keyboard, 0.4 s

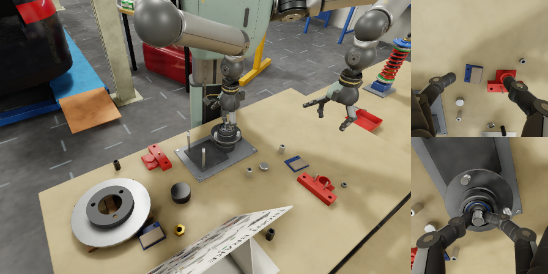R 90 581 720, 0 100 -1, -31 1 95, 13, tips 0 -18 144, 23 103 129, 0 13 144, -23 101 131. L 449 516 665, 2 100 0, 53 -1 -85, 68, tips 0 44 145, 23 -102 129, 0 -42 147, -23 -103 129. Base. Camera 707, 1 67 74, 100 -1 0

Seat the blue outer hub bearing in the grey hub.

R> z10 middle 0 3 1 L> z43 thumb 0 24 2 middle 0 -26 1
